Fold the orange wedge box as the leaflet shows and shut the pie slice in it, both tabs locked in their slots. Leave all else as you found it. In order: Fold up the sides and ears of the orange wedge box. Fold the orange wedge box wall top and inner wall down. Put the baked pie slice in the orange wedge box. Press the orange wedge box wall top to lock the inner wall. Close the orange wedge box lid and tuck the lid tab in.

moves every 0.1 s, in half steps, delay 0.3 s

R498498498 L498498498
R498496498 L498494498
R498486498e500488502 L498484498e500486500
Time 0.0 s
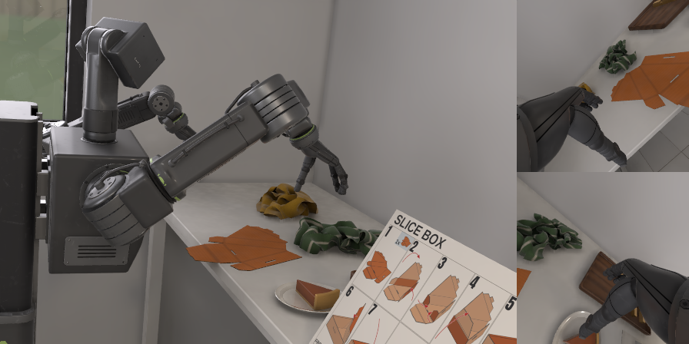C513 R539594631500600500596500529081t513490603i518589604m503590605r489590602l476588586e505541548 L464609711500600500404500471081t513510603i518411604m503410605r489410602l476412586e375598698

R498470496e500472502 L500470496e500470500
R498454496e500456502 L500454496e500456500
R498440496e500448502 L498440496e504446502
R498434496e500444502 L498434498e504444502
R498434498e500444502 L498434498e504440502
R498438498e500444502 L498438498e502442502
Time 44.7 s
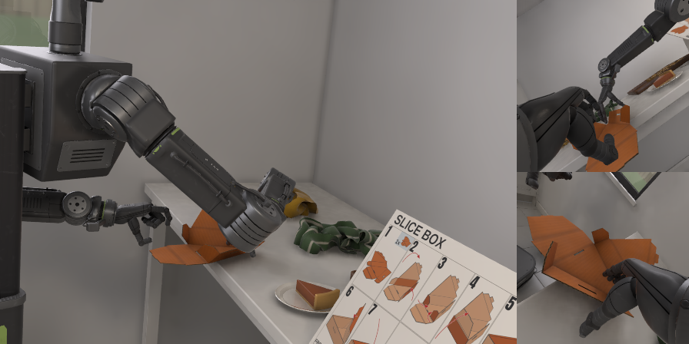C513 R500643659501600499440502580081t513491604i518587605m503587606r490588602l477586587e501598570 L453634644573568506434572478029t513489591i513432591m505464562r492466555l482467550e333613624

Lt501514512i502484512m498481535r499494531l501500522
Lt499518509i504486508m498453537r497461545l498480539
Lt499513504i504490502m499455523r498445534l493449531
Lt499507500m500467506r499453513l493448512
Lm500485500l497469498
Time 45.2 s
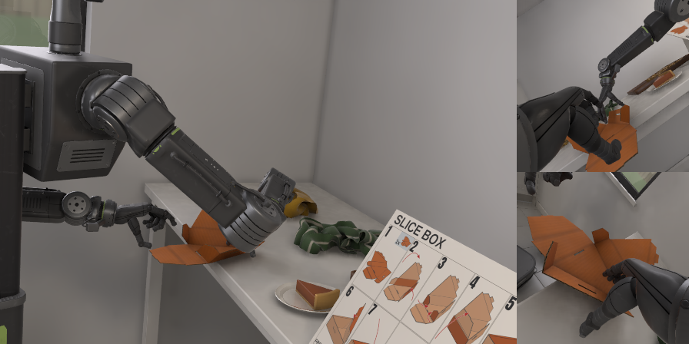C513 R500643659501600499440502580081t513491604i518587605m503587606r490588602l477586587e501598570 L452634644573568506434572478061t514503603i515415604m503445599r491459590l483466575e333613624

Lr500491498l500489496
Lt499501500l501496498
R498500500 L498500500t499498501i500502501m500502500r500501499l500498499
R498508502 L500504502r500502500
R498516502 L502508502i500502501r500502500l500501500
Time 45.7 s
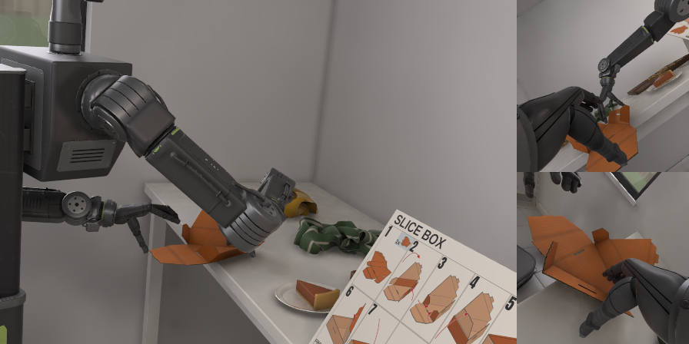C513 R500643659501600499440502580081t513491604i518587605m503587606r490588602l477586587e501598570 L452634644573568506434572478081t513511603i517411604m503411606r489410602l477414587e333613624

R496522502 L504512504498500500500t500497501i500503501m500502500r500503500l500502501
R496524502 L504514504t500491502i500506501m500503500r500506500l500504502
R496524502 L504516504t500495500i500504500m500504500r500504500l500501501
R498522502 L502520502t500496500i500503500m500504500r500505500l500502501
R498516500 L500530502t500499499i500503499m500505500
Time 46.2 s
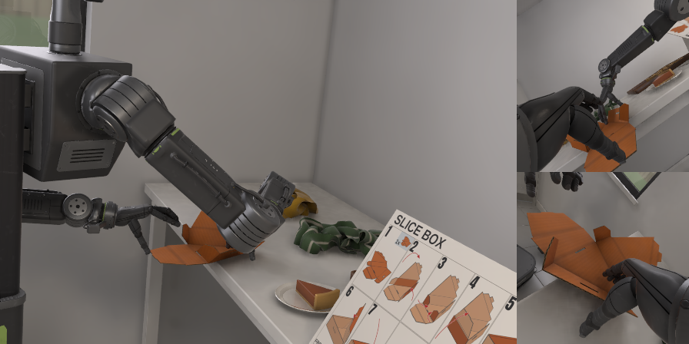C513 R500646660501600499440502580081t513491604i518587605m503587606r490588602l477586587e500599571 L453636644573568506434572478078t513505605i517416606m503414605r490415602l476416588e333614625

L500540502t500499500i500501500m500501500r500505500l500504502
L504544506t500491501i500504501m500502500l500504502
L510538508t500496500i500504500m500504500r500504500l501500500
Rm500501501 L520526511i500503500r500503500l501503501
L525512513500500502500t500499499i500501499m500505500r500505500l500504502
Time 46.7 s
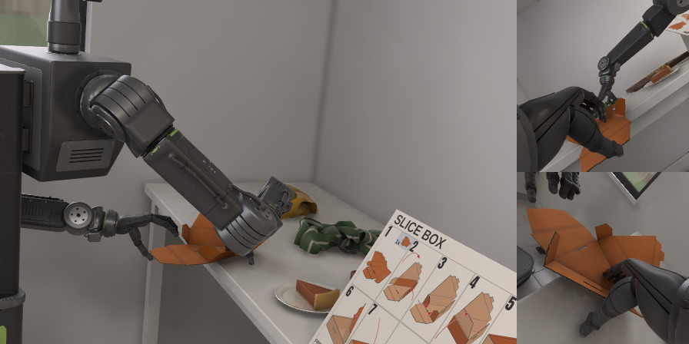C513 R500648660500600501441500580081t513491604i518587605m503587604r490588602l477586587e500600571 L454643645573568506434572478067t513499605i517421606m503419605r490422602l476420590e334616628

L527482513495498514500t500497500i500503500m500505500l500505502
Rm500501502 L524458511491496524500m500505500l500503501
L512456509491496524500t500497500i500501500m500501500r500503500l500503500e531490435
L504472506t500491500i500503500m500501500l500503500e511500484
Lt501483499i500507500m500502500e493510532
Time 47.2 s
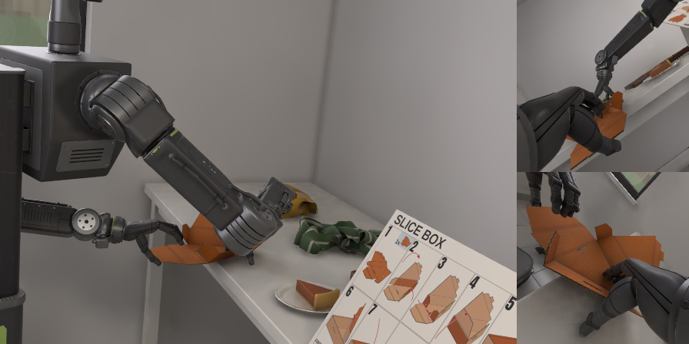C513 R500648660500600501441499580081t513491604i518587605m504587604r490588602l477586587e500600571 L458643647569572505430568476055t513494605i517426606m503427605r490428602l477425592e340617625

Lt501481498i500509500m500504500e488514553
Lt500507500i500499500m500501500r500498500l500498500e487514559
Lt499515500m500499500e489512564
L502496502t499513500i501500500m500503500r500503500l500503500e493514570
L510480506495500512500t499508500i500501500m500502500r500502500l500502500e511520573
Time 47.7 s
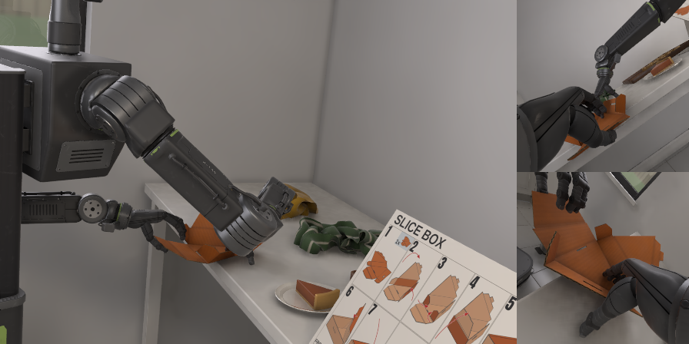C513 R500648660500600501441499580081t513491604i518587605m504587605r490588602l477586587e500600571 L459640647564577504426562474037t514481604i517433606m503430605r490430602l477428592e340619628

Rm499502501 L519458513491498524500t499500500e539528572
L529446517486496533500t500497500i500501500r500505500l500505500e567534573
L533448520486496537500t501489499i500504499m500502499r500506500l500506500e589534574
L535460520488498534500t501483499i500507499m500504499e595528572
L535474520489498530500t501483498i500507499m500504499e593520570
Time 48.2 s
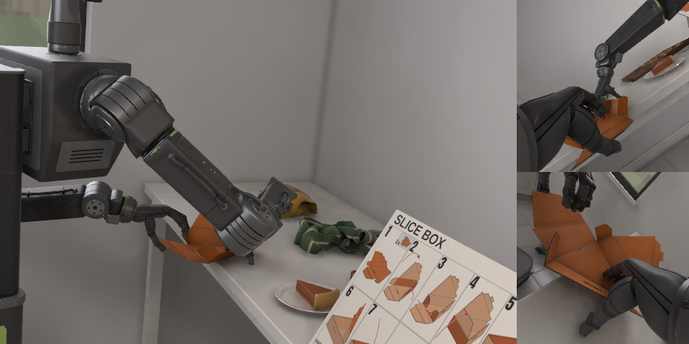C513 R500648660500600501441499580081t513491604i518587605m503587605r490588602l477586587e500600571 L461635649556583501421554471051t512495605i517432606m503431605r490432602l477430592e344623642

L535488520491498526500t501485498i500506500m500503500e587512568
L537496522491498526500t500492499i500503500e583506566
L537504522491498524500t500495499i500502500m500501500e578502552
L535508520491498522500t500499500i500500499e571498533
L533514518491498522500t500498500e563498525
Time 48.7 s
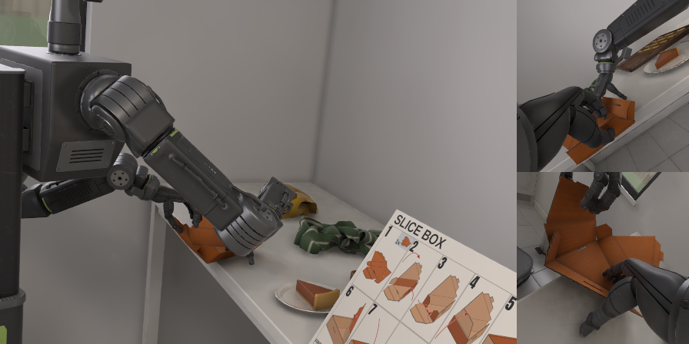C513 R500648660500600501440499580081t513491604i518587605m503588605r490588602l477586587e500600571 L468631652537593496412533465024t514475603i517441605m503436605r490437602l477435592e363627656

L529516515491498522500t499500500i500499500e557494525
L519516517495496520500t500498499i500500501e547494520
Rm500502502 L511512517499496518500t500499500i500500501e538496504
L509504512505496514500t500498499i500501500e533506429
L501506512505496514500t500499500i500500499e531506353
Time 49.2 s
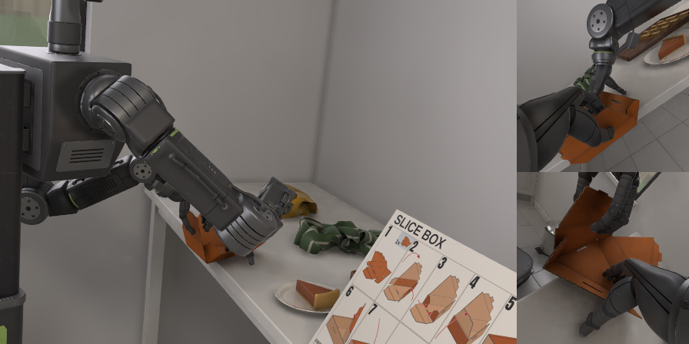C513 R500648660500600501440499580081t513491604i518587605m503588605r490588602l477586587e500600571 L474633655522597490409517462024t514475603i517440605m503436604r490437602l477435592e376627662

L494510508505496512500t500498499i500501499e520502359
Rm499502501 L488510505t500499500i500499500e506498418
L486506503t500498500i500500501e495498480
L488502501t500497499i500501500e492502510
Lt500488497i500508499m500506500r500501500l500501500e493502514
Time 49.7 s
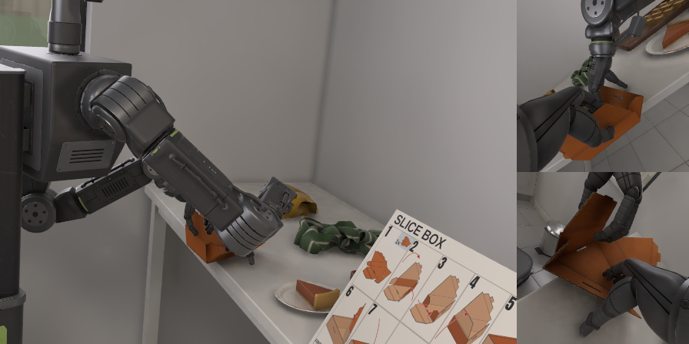C513 R500648660500600502441499580081t513491604i518587605m503589606r490588602l477586587e500600571 L474635657513599493409509460023t514475602i517441604m503436604r490437602l477435592e381627644

Rm500501500 Lt500488496i500510498m500510499r500507500l500507500
Lt500490497i500509498m500509499r500510500l500510500
Lt500493498i500506499m500507499r500510500l500510500
Rm499501501 Lt500494498i500504499m500505499r500507500l500507500
Lt500494498i500504499m500504499r500505500l500505500
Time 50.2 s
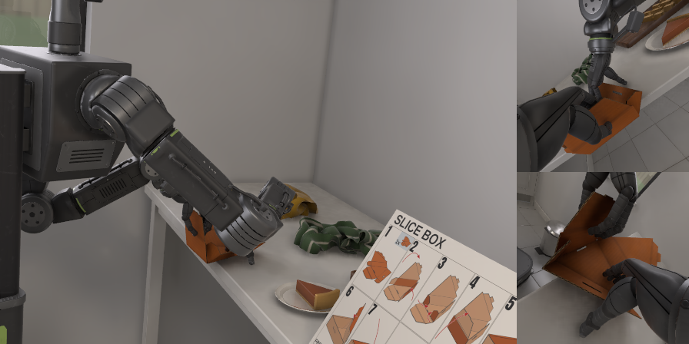C513 R500648660500600501441499580081t513491604i518587605m504588605r490588602l477586587e500600571 L473635657512599494409509460005t514465600i517450603m503445604r490443602l477441592e379627645

L498500502t500494498i500505499m500503500
Lt501493498m500503500r500503500l500503500
L496500502i499506498
Lt501492497i499507498m500503500r500503500l500503500
Lt501492497
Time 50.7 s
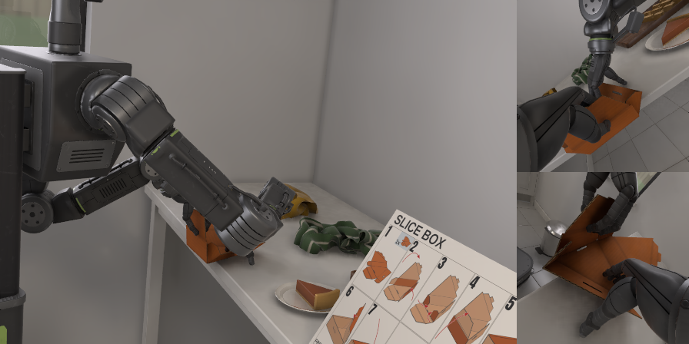C513 R500648660500600501440499580081t513491604i518587605m503588605r490588602l477586587e500600571 L473635657513599494409509460000t514463601i518453603m503451603r490451602l476449592e379627645

Lt501491497i500508498m500503500r500502500l501502500
L498500502t501490496r500502500l501502500
Rm500500502 Lt501489495i500509497m500503499r500503500l500502500
Lt501488495m500503499r500503499l500502500
Lr500504498
Li499509497l500502500
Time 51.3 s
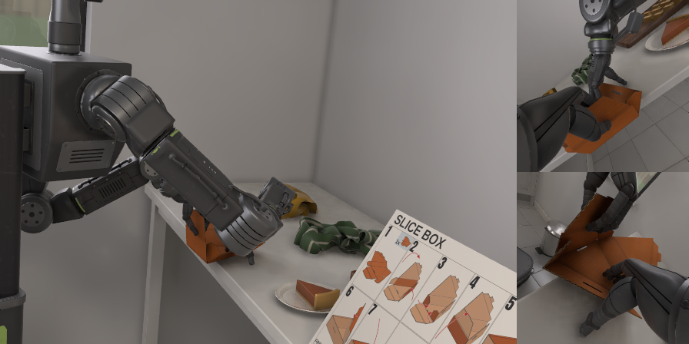C513 R500648660500600501440499580081t513491604i518587605m503588605r490588602l477586587e500600571 L473635657513599494409509460000t514463601i517453604m503453604r489454603l477453592e379627645

R498508500 L498498502t501487494r501502499e504498490
R500508500 L502498502e507498488
R508508502 L508498504e512498497
R516508503494502498500 L518498507498502500500e517498513
R528508505 L526500509498504500500e525498533
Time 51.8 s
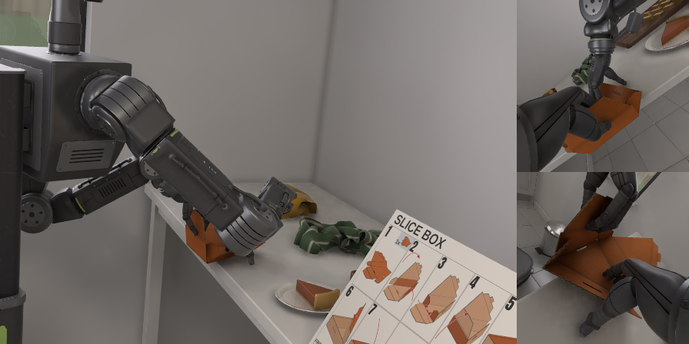C513 R500648660500600501441499580081t513491604i518587605m503588605r490588602l477586587e500600571 L473635657512599494409509460000t514464602i517454604m503454604r489455602l476455592e379627644

R538508508496504498500m497498501 L536500512500504500500e532496549
R546508508496506498500m497496501 L544500512500506500500t501486494i500510496m500503499r500501500l501502499e537492562
R552506508496508498500m497493501 L547500514500506500500e539488566
R554506506 L549500514500506500500e541486568
R552506506496508496500m497490502 L548500512500506500500r500503499e539484562
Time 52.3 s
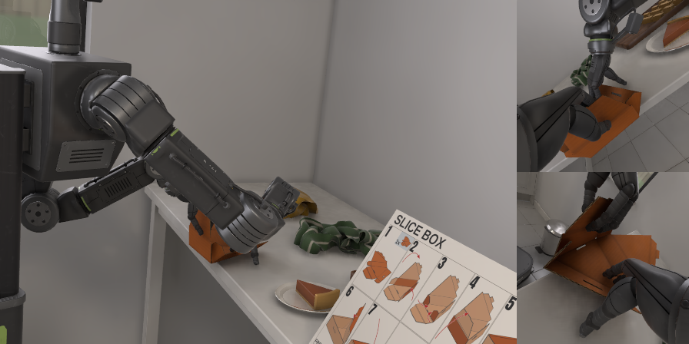C513 R504648661500600501441499581081t513491604i518587605m505593605r490588602l477586587e500599573 L477635658512599493408509462000t514464602i517454605m503454604r490455602l477456592e384627651

R546506504m496490502 L542500510e534484550
R536506504496506498500m498490502 L532498509t501485493i500512495e526486539
R524506501 L522498507500502498500l499500500e517488533
R514506501m500491502 Le511490529
Rm500491502 L506500502
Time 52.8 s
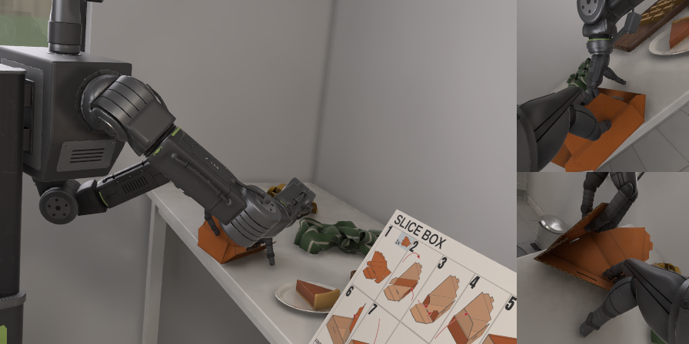C513 R514648663500600500445500583081t513491604i518587605m502590605r490588602l477586587e501597577 L487635661511599493406508466000t514463602i517454605m503455604r490457602l477457591e392624662

R504508498m500491502 L504502502l501501500e503494526
L502504502e503494526
Rm500491501 L502506502e503494526
hold
Rm501490501 Lt499485493i497513494r500501500
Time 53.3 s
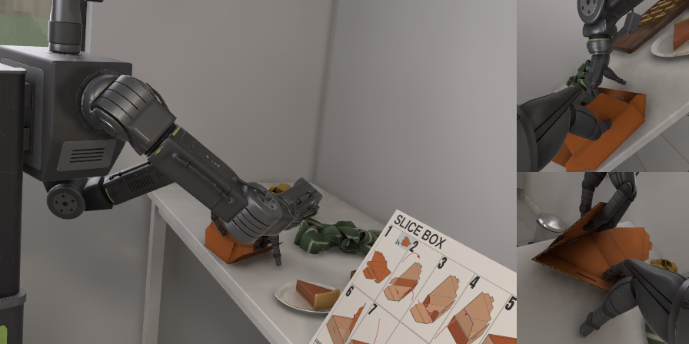C513 R517648663500600500446500584081t513491604i518587605m502589605r490588602l477586587e502597578 L489635662512599493406509466000t515463602i519454605m503455604r490457602l477457592e393622668

hold
Rm500490502
Rm500490502
Rm500489502 L498502502
L498500502
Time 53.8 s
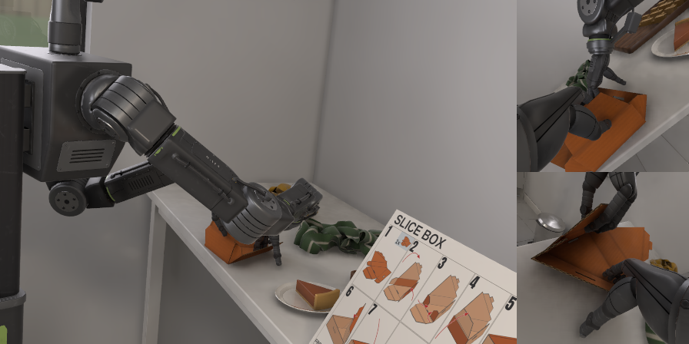C513 R517648663500600500446500584081t513491604i518587605m503589605r490588602l477586587e502597578 L490636662512599493406509467000t514463602i515454605m503455604r489457602l477457592e393622670

L498496502e501494514
R504508496496504498500 Ll499500500e503490522
R508508494496506498500m500488502 L498496502
R514508493496510498500 Le503490524
R516508493496510498500m500489502 L500496500
R518508493496512498500 Le505492520
R516508493496510498500
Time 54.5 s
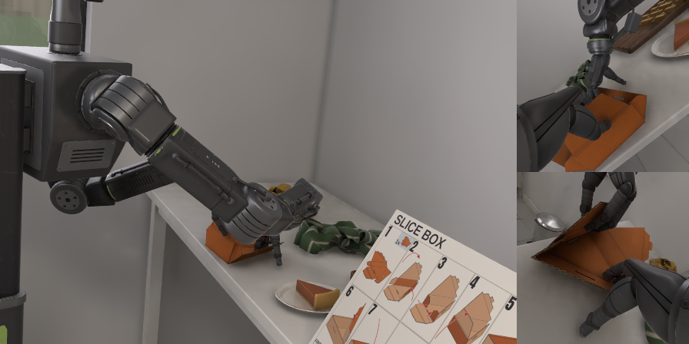C513 R518648663500600501447500585081t513491604i518587605m504588605r490588602l477586587e502597578 L490635662512599493406509467000t514463602i514454605m503455604r489457603l475457592e394620673

R516508493494510498500
R514510493494510498500
R512510495
R508510496496506498500m498491502 L498502500t499484492i502513494m501502499l501501500e501494514
L500504500e501492520
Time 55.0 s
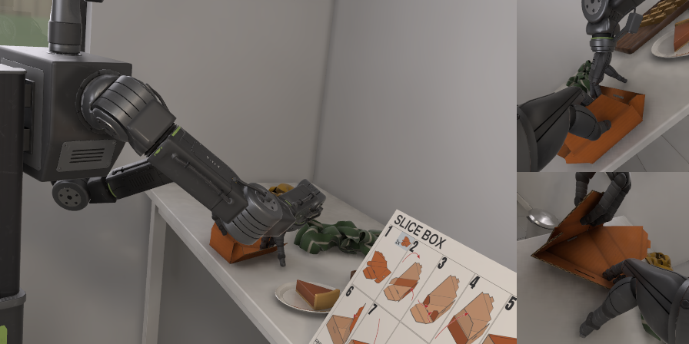C513 R521648662500600501453500588081t513491604i518587605m504587605r490589602l477586587e502597577 L490635662512599493406509467000t514464602i514454604m503455604r489456603l475456592e394620675

Rr500499500 L500506502e501490522
R502510496 Le501492516
Rm497492501
hold
Rm497493501
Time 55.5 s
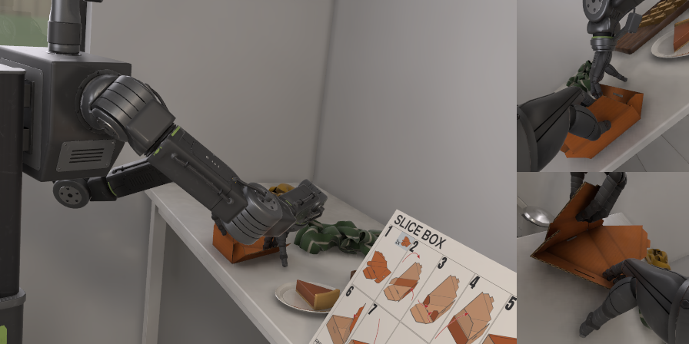C513 R522648662500600501455499589081t513491604i518587605m504586606r490588602l477586587e502597577 L490635662512599493406509467000t513464602i516455604m504454604r489456603l475456592e394618678

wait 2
L496504500
Rm497493502 L494504498500498502500t499486493i501511495m500501500r500501500l501501499e498496510
L492504498500496502500t499487494i501510496e497494516
R502508498i500501500m497494502r499500500l500501499 L492504498t499488494i501509496e497492518
R500500500494498496500m496495502 L494504500498496500500t499489495i500509497e497496512
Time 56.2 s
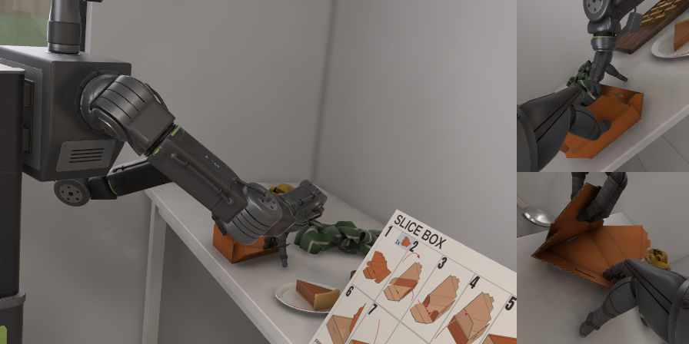C513 R522648662500600501455500589081t513491604i518587605m504587605r490589602l477586587e502597577 L490635662512599493406509467000t513464602i516455604m504454604r489456603l475456592e394618679

R498490502492492494500t500499500m496496502r500501500 L496504500498498500500i500508497m500501500
R498480504492488492500 L498504500
R498472508492488490500i500502499m498498500l499503498 Lt499489496l501500500
R498464510491494488500r500501500
R499458514489502483500m501504498 Li499507497
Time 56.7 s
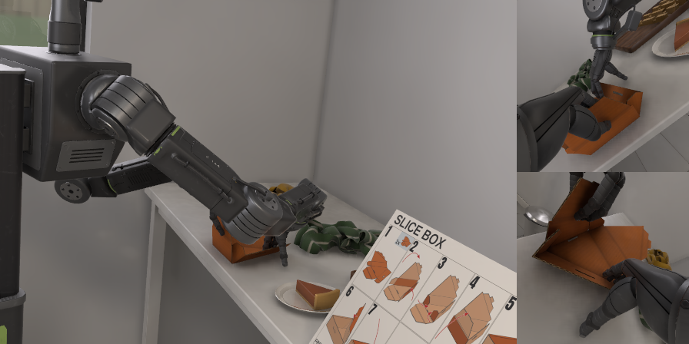C513 R522647662502600499453502588081t513491604i518587605m502586607r489589602l477585587e503596577 L489635661512599493407509465000t514464602i518455605m504454605r489455603l476456592e394617682

R509444520483512477500t500499500m502505499e521462523 Lt499490496
R519432529481520473500m502504499e527446533
R532432541481528475500e526436549
R542440552487534481500m501501500e521432563
R545460564493536488500e506446578
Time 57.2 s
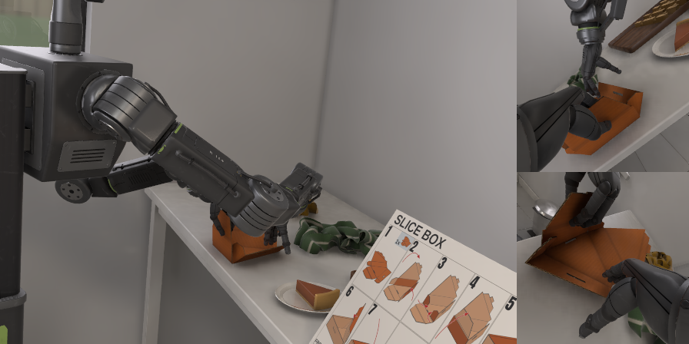C513 R523639665513599491454515587081t513490603i517586605m502588606r489590602l477585587e506590581 L489635661512599493407509465000t514464603i518455605m504454605r489455603l477455592e394617682

R541482572496536494500
R519512577500526496500 Ll499500500
R492536580500516496500
R471552577502508494500
R459556570502506494500
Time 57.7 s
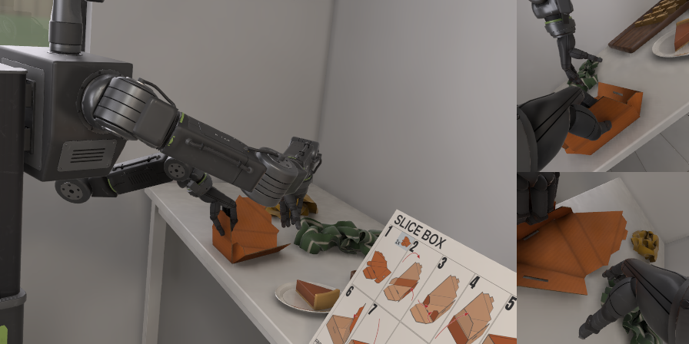C513 R532630676519596478477526594081t513489603i517586605m503590606r489590602l477585587e507580596 L489635661512599493407509465000t514464603i518455605m504454605r489455603l477455592e394617682

R460548548
R465530524502504496500
R476510495
R483492473
R490480460500500502500 Lt500490496i499508497l501501500
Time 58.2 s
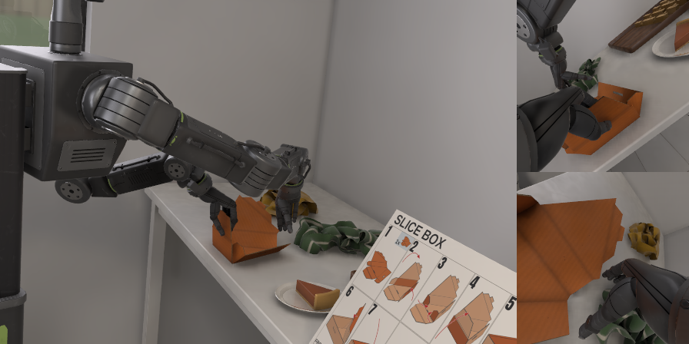C513 R526639690520595477484526595081t513489603i517586605m503590606r489590602l477585587e499582609 L489635661512599493407509465000t514464603i518455605m504454605r489455603l476455592e394617682

R494474458500500506500
R496474458498502510500i502503499
R498474458497502512500
R500478456495502512500i503502500
R500482456497502514500i503501500
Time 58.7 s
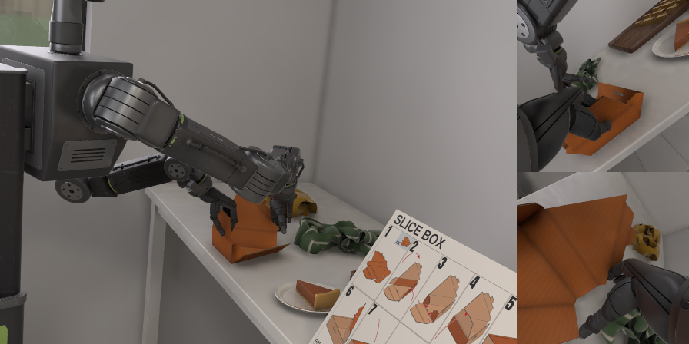C513 R524637685520596478485525596081t513489603i516588604m503590606r489590602l477585587e503583600 L489635661512599493407509465000t514464603i517455605m504454605r489455603l476455592e394617682

R500488454497502514500i503500500
R500490456497502514500
R502494466i502498501
hold
Ri501497501
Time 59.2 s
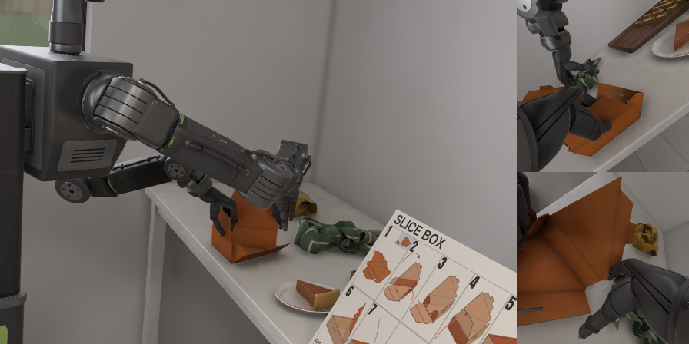C513 R524633676511597476485525596081t513489603i518591603m503590606r489590602l477586587e507583592 L489635661512599493407509465000t514464603i517455605m504454605r489455603l476455592e394617682

Ri500497501
R498500500
hold
R498504500508500502500t500501500i499497501m500499499r500498500l500501499
R498512498522498507500e501514472 L494504498e500496508
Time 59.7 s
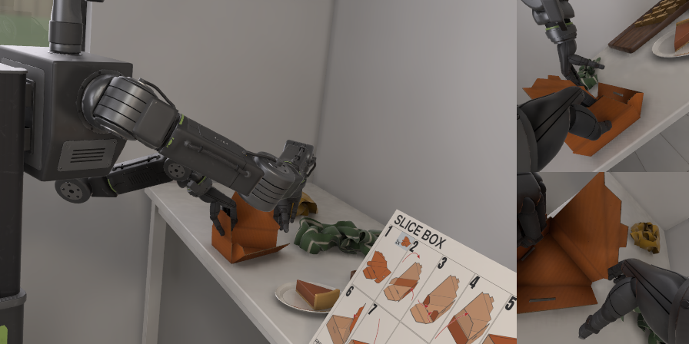C513 R524632673508597475485526595081t513489603i519589604m503590606r489590602l477586587e507583591 L489635661512599493407509465000t514464603i517455605m504454605r489455603l476455592e394617682

R498520498536496512500t500502501i499495502r500495500l500499501 Le499494512
R498524496543494514500i499498501m500498501r500499500l499501499
R498528496545494514500t500502501i500498501m500497501r500499500l499501500
R500528496547494514500
R500526496547494514500t500503501i501500500m500501500r500496500l500498501
R500522496547494516500t500508502i500498501m500499500r500495500l501497502
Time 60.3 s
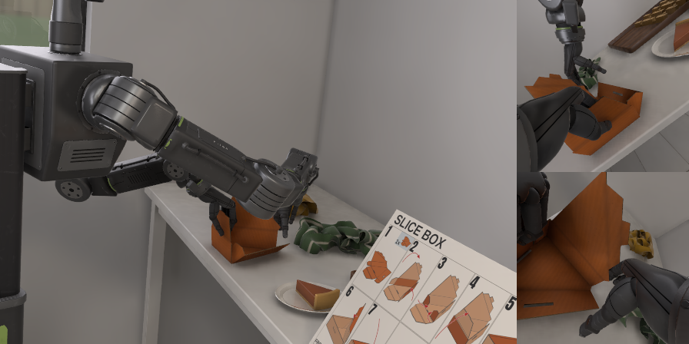C513 R524635674502600494481506598081t513491604i517586605m503588605r489587602l477585587e506588583 L488635661512599493407509465000t514464603i517455605m504454605r489455603l476455592e394616683

R500518498541492514500t500509502i500497501
R500516500530490511500
R500512504518488509500
R498510506510486508500t500502500
R498508508506486506500
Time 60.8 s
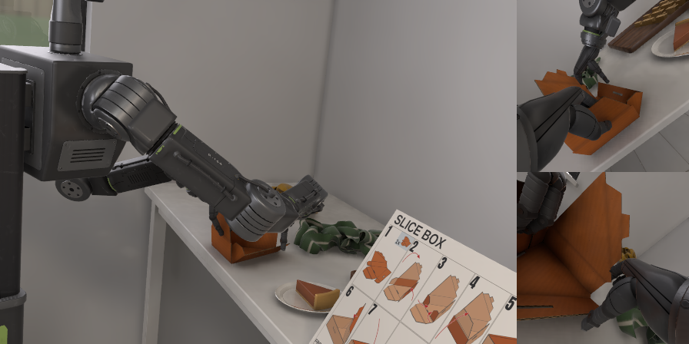C513 R524639674490596525478473594073t513500606i517586605m503585606r489582602l477583589e502597577 L488635661512599493407509465000t514464603i517455605m504454605r489455603l476455592e394616683

R498508508504486506500
R496506508502486506500
R494504508500488504500
R494500506496492504500t500503500i500496501m500499500
R494498506490496502500t500505500i500496501m500498500l500499500
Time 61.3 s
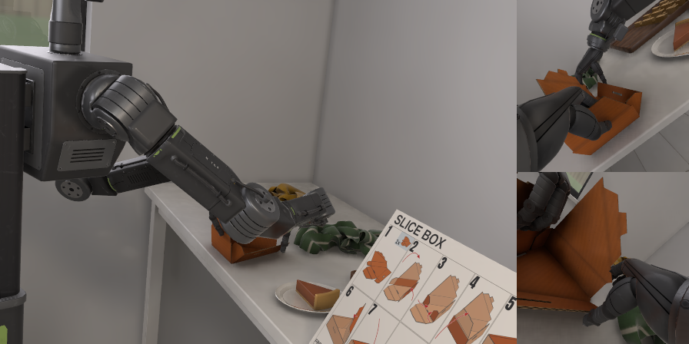C513 R524641676483594531472466590071t513502606i517586605m503585606r489582602l477582589e501597581 L488635661512599493407509465000t514464603i517455605m504454605r489455603l476455592e394616683

R492496504486500499500t500506500i500496501r500499500
R492492504484502499500t500507500i501496501m500497500r500498500l500499501 Lr501503499
R492492504484504499500t500507500i501495501m500497500r500498500
R492492504486504499500m500497500r500498500l500498501
R492492506488506499500t500504500i500497500m500497500r500498500
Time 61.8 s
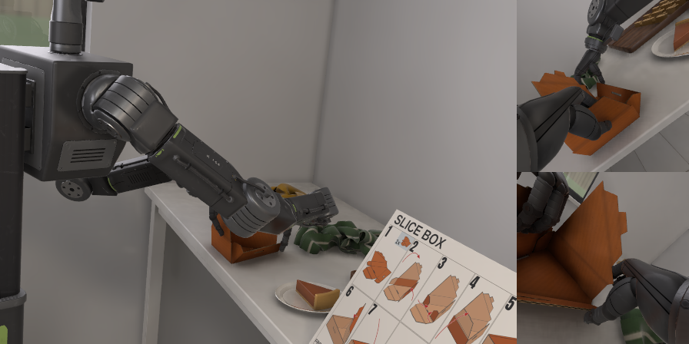C513 R523641677479595525468469590063t513506606i517581607m503583606r489581602l477581589e501595586 L488635661512599493407509465000t514464603i517455605m504454605r489455603l476455592e394616683

R492494506492510502500t500504499i500497499r500497500l500498501
R490494504492512502500m500498500
R490496504494512502500t500504499i500497499m500497500r500497500l500497501
R490496504494512502500t501507498i500494499m500494499r500494500l500494502
R490496506494512502500t501508498i500493499m500493499r500493500l500493501 Lr500502499l501502499
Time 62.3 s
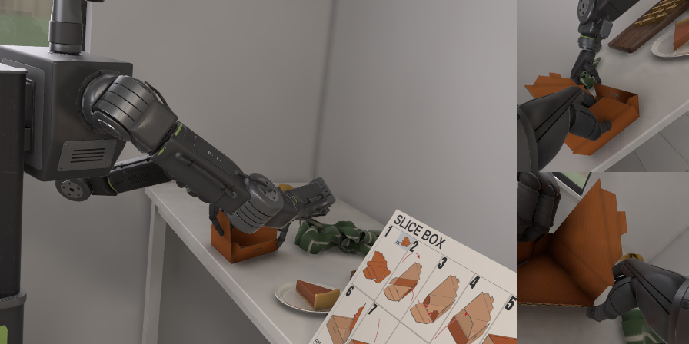C513 R522639678479596517473477594052t513512606i517575607m503579606r489578602l477579590e502594586 L488635661512599493407509465000t514464603i517455605m504454605r490456603l476456592e394616683

R492498504494510500500t501509498i500493499m500492499r500492500l500492500
R494502502496506500500t501509498i500493499m500493500r500492500l500493500
R498506500t501509499i500493500m500493500r500493500l500494500
R498508500t501508499i500494500m500495500r500494500l500495500 Ll500499500
R498508500t501508499i500493499m500495500r500495500l500496500
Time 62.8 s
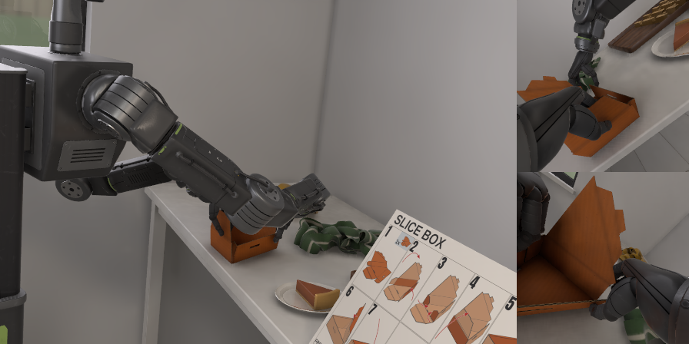C513 R520639678480597514481482596037t513519604i517567605m504570604r489568602l477569592e503594585 L488635661512599493407509465000t514464603i517455605m504454605r489456603l477457592e394616683

R498508500t500503500i500495499r500496500l500496500
R498506500t500499500r500496500l500496500
Rt500500501m500499500r500497500
R496502500t500501500m500499500l500498500
Rr500499500
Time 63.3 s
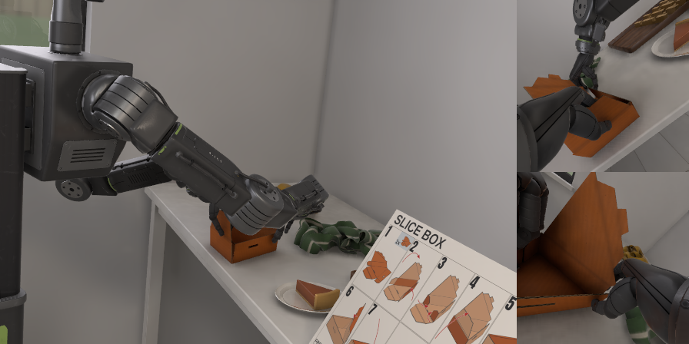C513 R520641678480597514481482597025t513525604i517562605m504562605r489560602l477561592e502594585 L488635661512599493407509465000t514464603i517454605m504454605r489456603l477456592e394616683

Rt501504499i500497500m500499500
Rt501505499i500496500m500499500
Rt501508498i500494499m500498500
Rt502512496i500491498m500497499
Rt501509497
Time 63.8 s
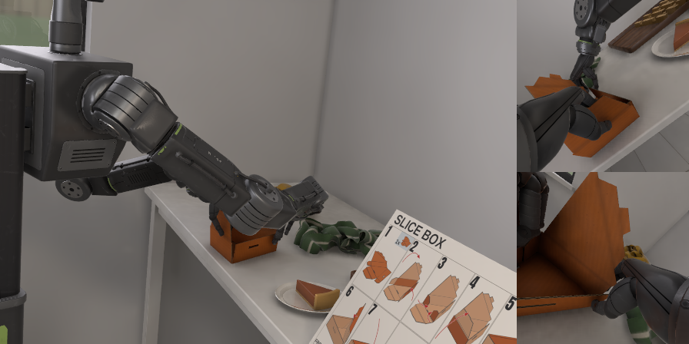C513 R520641679480597514481482597024t513525604i517561605m504561605r489557602l477559592e502594585 L488635661512599493407509465000t514464603i517454605m504454605r489456603l477456592e394616683

Rt501505499i500492499m500497500r500498500l500498500
Rt500503500
Rt501504500i500492499
Rt501507498i500492498m500497499
Rt501509497i500491498
Rt501510497i500490498
Rt502511496i500488497m500495498r500498500l500498500
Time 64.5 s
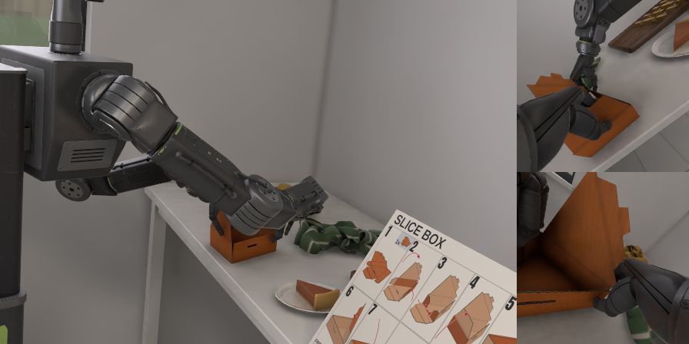C513 R520641679480597514481482597016t513529603i517558605m503557604r489554602l477556592e502594585 L488635661512599493407509465000t514464603i517454605m504454605r489456603l477456592e394616683

Rt502511497m500495499
Rt502509498i500489498r500498500l500498500
Rt501508498i500490498m500496499
R498500498t501507498
Ri500491498
Rt501507498
Rt501506498m500497499
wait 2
Ri500492498 Lt500495498i500504498r500501500
Lt499500500i500501500m500501500r500501500
Lt500501500i500499500m500499500r500499500l500499500
L498502500t500502500i500498500m500498500r500498500l500498500
Lt500502500i500498500m500497500r500497500l500497500
Li500498500
hold
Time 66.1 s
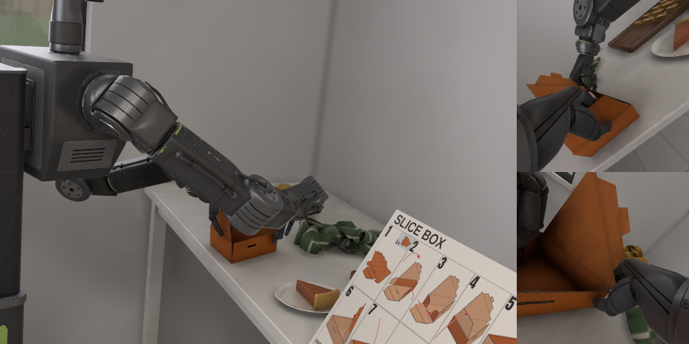C513 R520641679480597514481482597016t513528604i517558605m503557605r489553602l477555592e502594585 L488635661512599493407508465001t514466603i517453605m504453605r489455603l477455592e393616683

hold
L500494500502500498500t500502500i500497500m500497500r500497500l500497500
L502484500502500494500t500503500
L504472502504500490500t499506500i500495500m500494500r500493499l500493500
L504458504505500488500t499508500i500496500r500492499l500493500
L500446502505500484500t499506501i500497500r500494499l500493500
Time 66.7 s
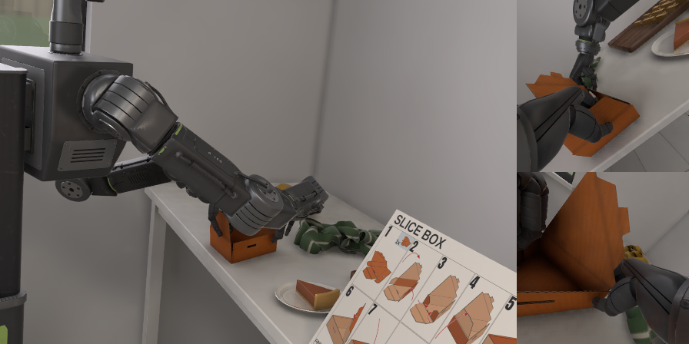C513 R520641679480597514481482597016t513528604i517558605m503557605r489553602l477555592e502594585 L488635661512599493407509465007t514469603i517450605m504450605r489452603l477451592e394616683

L494436500507500480500
L484436493509500478500i500499500
L472442489509500476500
L459456482509500476500t500496500i500501500r500501500l500501500
Rm500496498 L447474480509500476500t500491498i500503499m500502499
